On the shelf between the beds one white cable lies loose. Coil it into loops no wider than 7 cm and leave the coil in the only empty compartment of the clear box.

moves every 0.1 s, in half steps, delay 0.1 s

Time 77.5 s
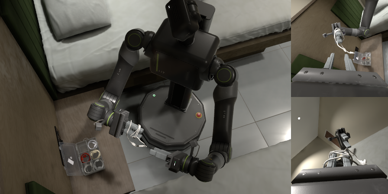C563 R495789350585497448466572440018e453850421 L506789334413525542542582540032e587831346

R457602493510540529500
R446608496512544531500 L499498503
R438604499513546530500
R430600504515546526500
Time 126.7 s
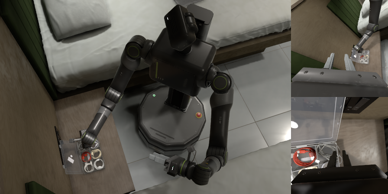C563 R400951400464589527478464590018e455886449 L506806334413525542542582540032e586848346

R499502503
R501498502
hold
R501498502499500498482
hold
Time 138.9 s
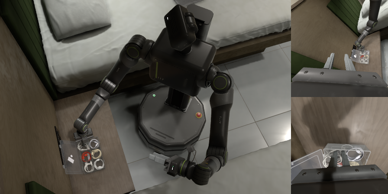C563 R405958395498597478592511537013e447887466 L506806334413525542542582540032e586848346

R502480506
R502474506
R502474506500502500500
R502476506499504498500
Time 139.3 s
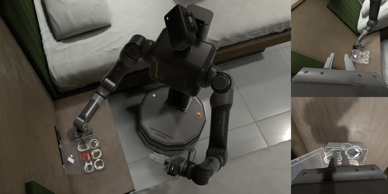C563 R405954396497597478593511536013e446887469 L506806334413525542542582540032e586848346

R502478506499508498500
R499482503496518498500
R498488501495528496500
R496492501495532496500
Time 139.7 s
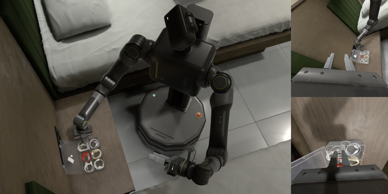C563 R405950397497597476596510526013e446887471 L506806334413525542542582540032e586848346

R496492501495534496500
R498492501494534495500
R498494501494534495500
R497492499495534496500
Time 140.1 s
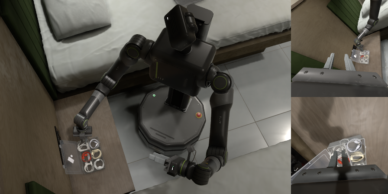C563 R404949397493596473600506497013e446888473 L506806334413525542542582540032e586848346

R497492499495532496500
R498492501494532495500
R497492502494534495500
R497492502494534495500
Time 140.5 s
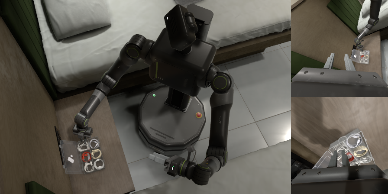C563 R403948396490595471596502472013e447888475 L506806334413525542542582540032e586848346

R497494502495532496500
R497492499495532496500
R499492498494534495500
R498492501495530496500
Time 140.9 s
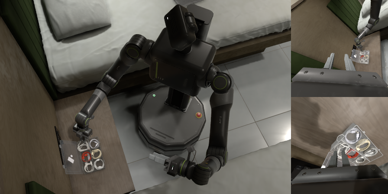C563 R402946396486595471587497451013e447888475 L506806334413525542542582540032e586848346

R497494502498524497500
R498496501498514497500
hold
hold
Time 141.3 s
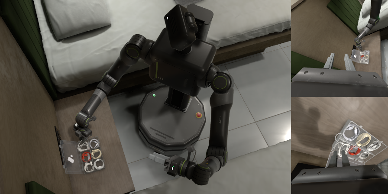C563 R402946397484594471579494439013e448889476 L506806334413525542542582540032e586848346

hold
R501506497500508500504
R498514494499518498500
R499518491498526497500
R499520491496528498500
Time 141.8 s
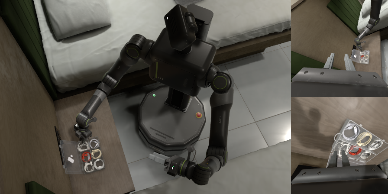C563 R401948396483594471575493434013e448889474 L506806334413525542542582540032e586848346

R499520491497524499500
R498518494499516498500
R498516494499508498500
R497516495
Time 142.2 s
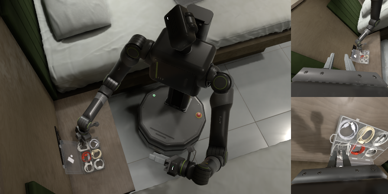C563 R401952394480594473562491422017e450889470 L506806334413525542542582540032e586848346

R498514497
R499510498
R500506500
hold
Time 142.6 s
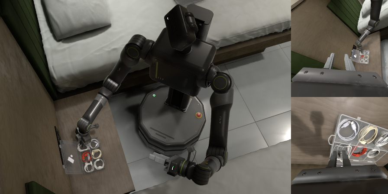C563 R400956393480594473561491421017e450889468 L506806334413525542542582540032e586848346

hold
hold
R501498502500502500492
R498498501500502500492
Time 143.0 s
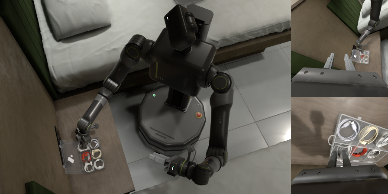C563 R400956393480594473561491421017e450889468 L506806334413525542542582540032e586848346

R500498500500500500492
R501498502500500500494
hold
hold
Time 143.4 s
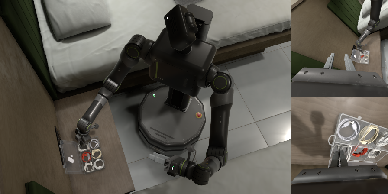C563 R400956393480594473561491421006e450889468 L506806334413525542542582540032e586848346

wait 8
R500498500
hold
hold
hold
hold
hold
hold
hold
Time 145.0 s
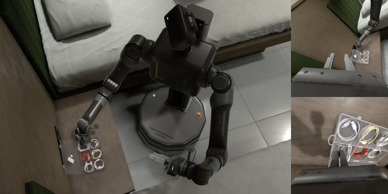C563 R400956393480594473561491421006e450889468 L506806334413525542542582540032e586848346

hold
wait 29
R505498504503500501500
R507498507506502501500
R510498510506504501500
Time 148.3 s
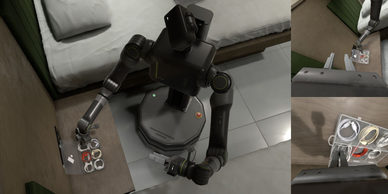C563 R401956393479595475560492420006e451889468 L506806334413525542542582540032e586848346

R511500512507504500500
R511500509507504500500
R510498508506504501500
hold
